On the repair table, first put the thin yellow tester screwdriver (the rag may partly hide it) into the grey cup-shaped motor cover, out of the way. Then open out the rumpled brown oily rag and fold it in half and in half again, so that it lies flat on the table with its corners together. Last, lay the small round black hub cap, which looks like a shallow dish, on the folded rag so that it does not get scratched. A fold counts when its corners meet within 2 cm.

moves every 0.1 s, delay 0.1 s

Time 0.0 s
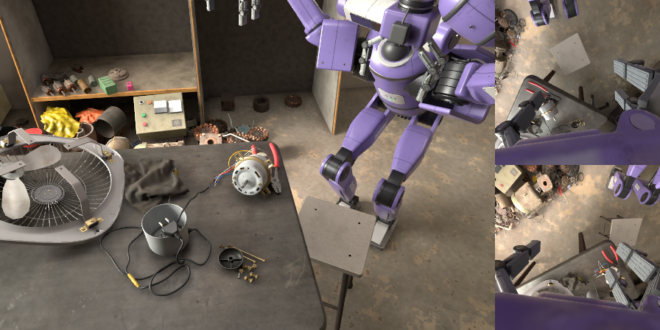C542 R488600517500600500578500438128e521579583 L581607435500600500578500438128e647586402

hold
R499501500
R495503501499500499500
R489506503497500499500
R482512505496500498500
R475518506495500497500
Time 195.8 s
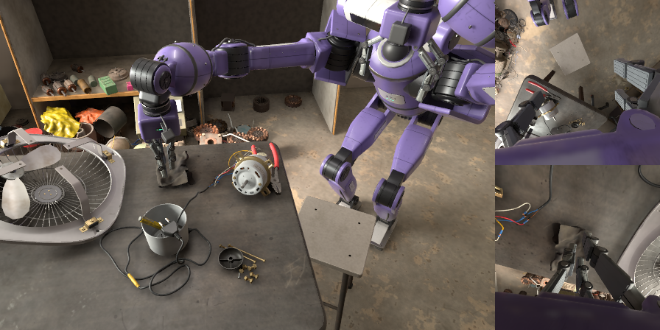C542 R450663432500600500402500480008e489626502 L581607435500600500578500438128e647586402

R532505495500511500500
R525508496500508499500
R517511497500505499500
R508514499500503499500
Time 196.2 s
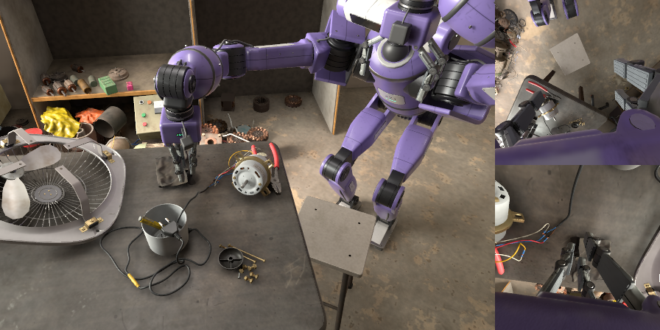C542 R462665431499600500400499493022e487629507 L581607435500600500578500438128e646586402

R502516500
R500515500
R500513500
R500509500
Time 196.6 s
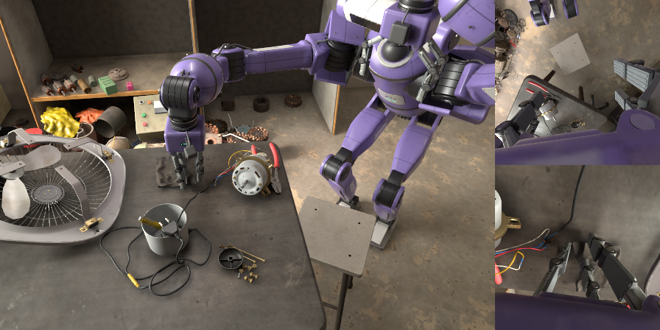C542 R463672430500600500400500495028e486633508 L581607435500600500578500438128e646586402

R499506500500500500494
R499505500
R498505500
hold
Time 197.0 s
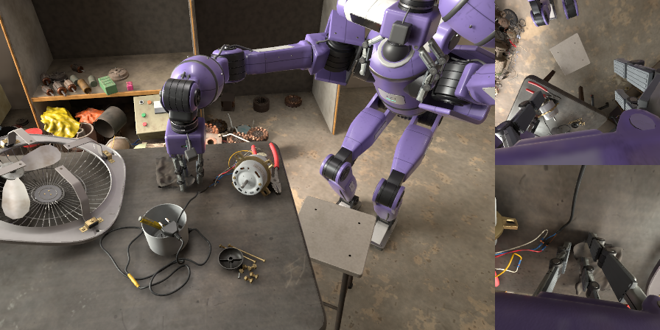C542 R463673430499600500400499495028e486634508 L581607435500600500578500438128e646586402

R498504500
R499504500499500499494
R498505500
R499504500500500499500
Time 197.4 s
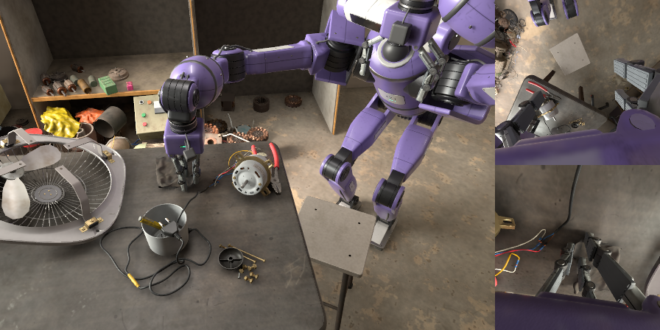C542 R462673430499600500400499495016e486634508 L581607435500600500578500438128e646586402

R499504500500500499495
R498505500
R498504500
hold
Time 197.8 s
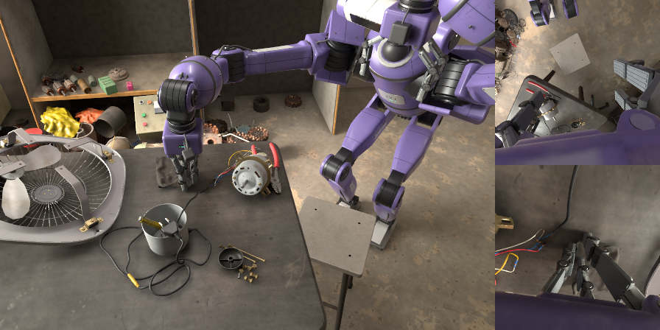C542 R462673430499600500400499495011e486634508 L581607436500600500578500438128e646586402

R498504500500500500497
R497504500
R498504500500500499500
R498504500
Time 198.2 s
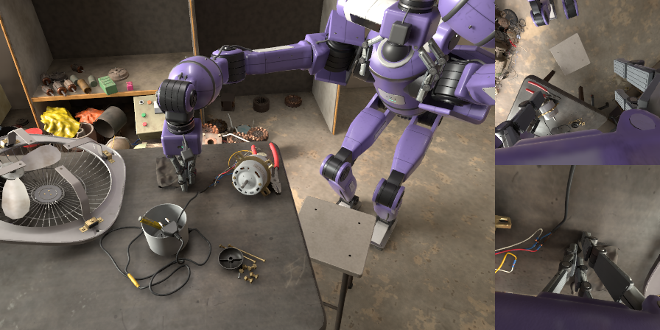C542 R461674430499600500400499495005e486634508 L581607435500600500578500438128e646586402

hold
hold
R499504500
hold
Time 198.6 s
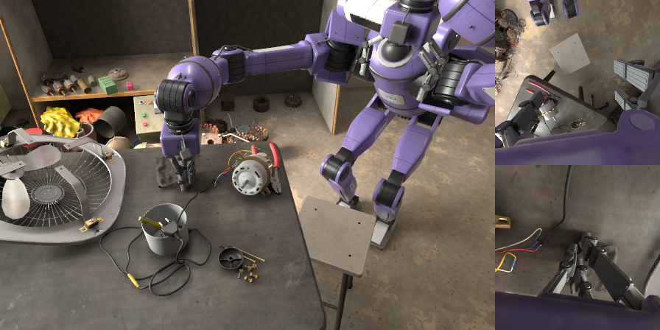C542 R460674430500600500400500495005e486634507 L581607435500600500578500438128e646586402

hold
hold
R500504500500500498505
R499503500500500495500
R499502500500500491500
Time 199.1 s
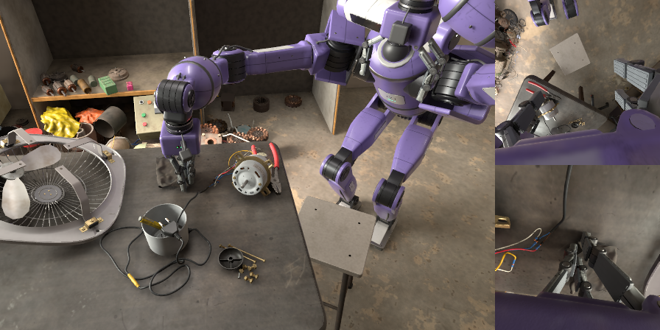C542 R460674430501600500400501495005e487634507 L581607435500600500578500438128e646586402

R499501500500500489500
R499501500500500490500
R500501500500500493508
R501501500
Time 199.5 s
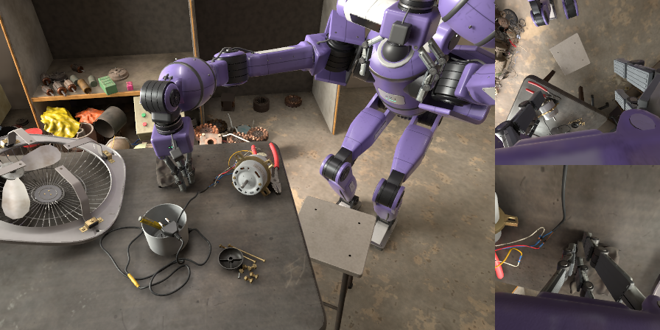C542 R460673430514599501401514495009e488633503 L581607435500600500578500438128e646586402

R501501500
R502501500
R502500500500500501505
R502498500500500502500
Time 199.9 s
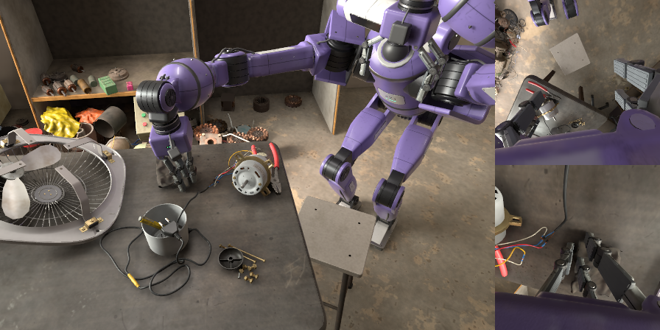C542 R461673430517599501402517495017e489633502 L581607435500600500578500438128e646586402

R501498500500500503500
R501496500500500504500
R501495500500500504500
R501494500500500503500
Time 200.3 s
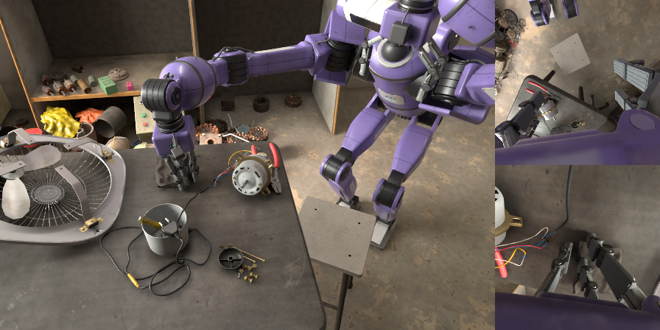C542 R461672430513599501401513495023e488633504 L581607435500600500578500438128e646586402

R501493500500499503500
R500489503500498505500e498491507
R499485507499495506506
R497483514499490505500
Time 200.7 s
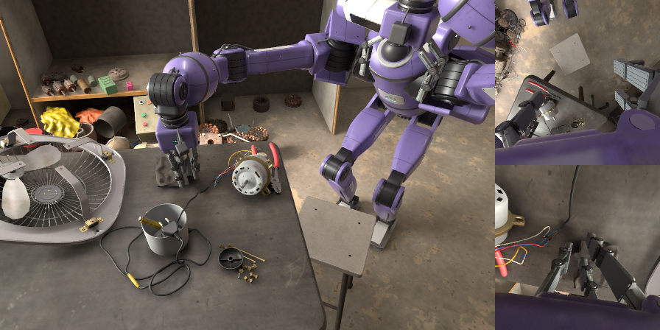C542 R462668431506600501400506494023e487631505 L581607435500600500578500438128e646586402

R495485521499484504500e493489523
R492489530500479502500e492488531
R490492535500475501500e493492536
R490495534500476500500
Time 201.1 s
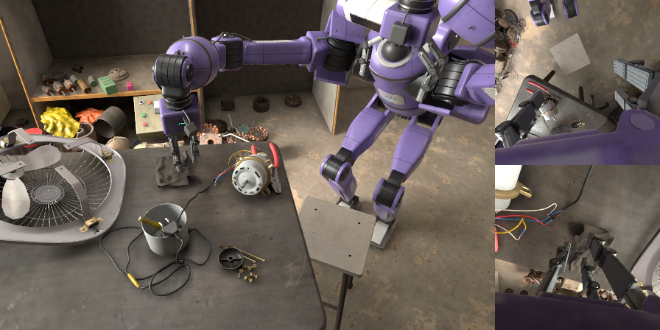C542 R459662440500600500404500472029e484626516 L581607435500600500578500438128e646587402

R491495529500479499500
R494498521501485499500
R497498512501490500500
R499499506
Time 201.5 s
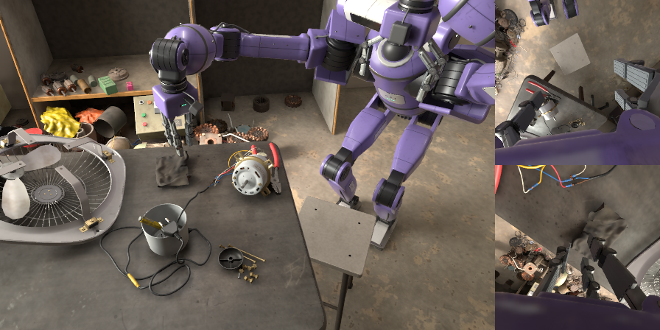C542 R456660452500600500418500443029e483625528 L581607435500600500578500438128e647586402

R499500502500499500500
hold
hold
R499502499
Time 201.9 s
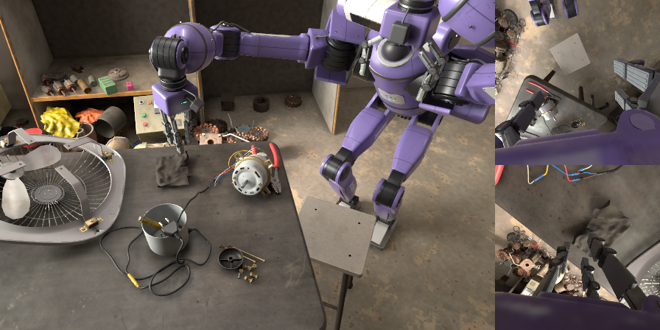C542 R455660454499600500420500440029e482625529 L581607435500600500578500438128e647586402

R498506500500499500500
R497511500500498500500
R496515500500498500500
R497517501500498500500
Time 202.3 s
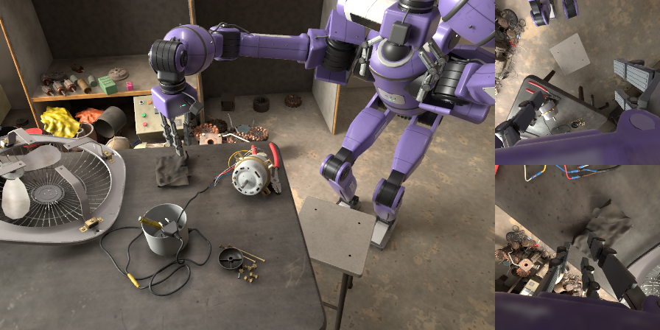C542 R454662454500600500421500439029e482626529 L581607435500600500578500438128e647586402

R499518502
R501516502
R502514502
R502511501
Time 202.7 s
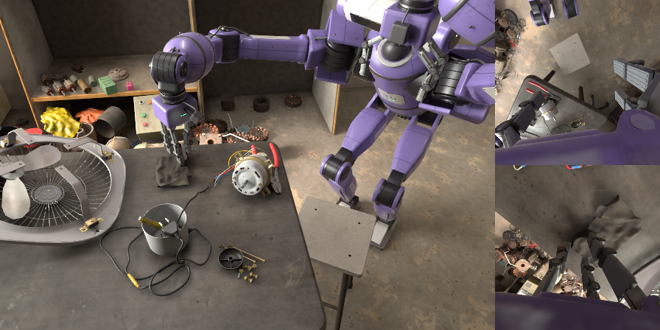C542 R454670454499600500422500437029e482629531 L581607435500600500578500438128e647586402

R501509501
R500506500
R500505500
hold
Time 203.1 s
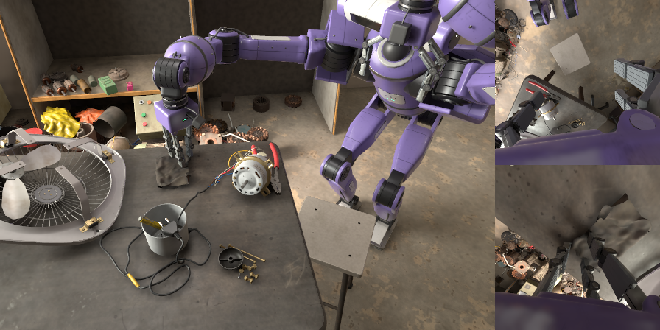C542 R454673455499600499422499438029e482630533 L581607435500600500578500438128e647586402

hold
R500505500501499500493
R499505500500499501500
R499505499500500501500
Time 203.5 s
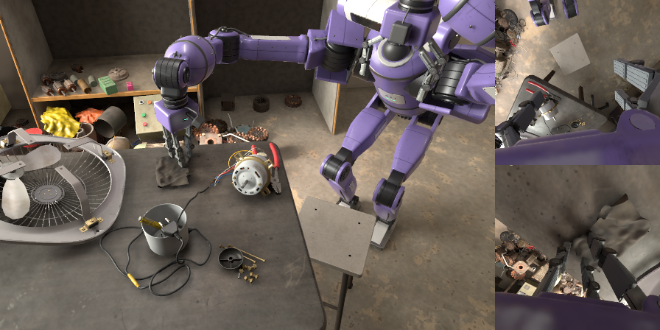C542 R454673455499600499422498437029e482630533 L581607435500600500578500438128e647586402

R499504499500500501490
R499504499500500501490
R499504500
R499504500
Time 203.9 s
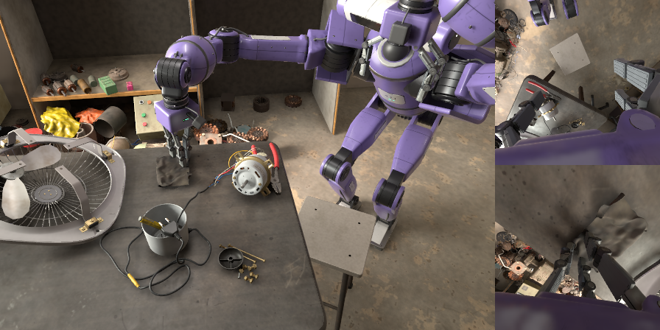C542 R454673454497600497422496438017e482630534 L581607435500600500578500438128e647586402

R499504499501500500495
R498504499
hold
R499504500
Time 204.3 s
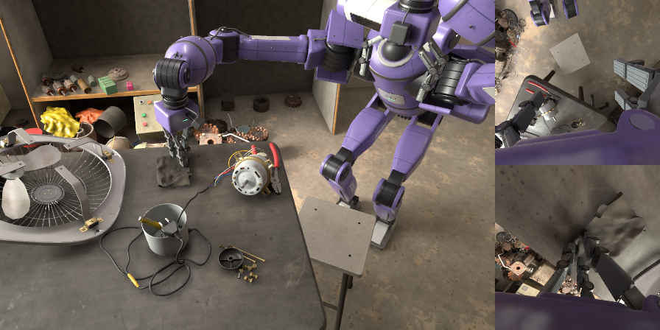C542 R453673454497600497422496438011e482631533 L581607435500600500578500438128e647586402

R498504499500500501497
hold
R498504500
R498504499
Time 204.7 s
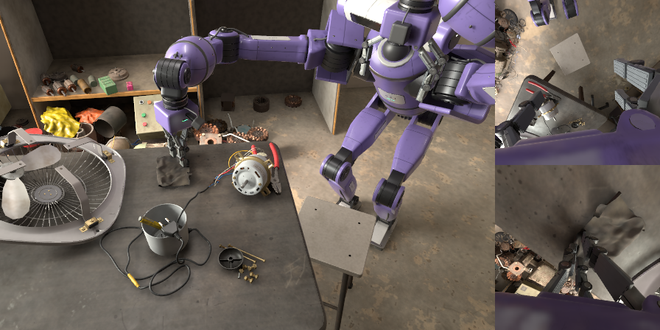C542 R453674454496600496422495438006e482631534 L581607435500600500578500438128e647586402

R498504499500500501500
hold
R499504500501500500504
R499503500502500498500
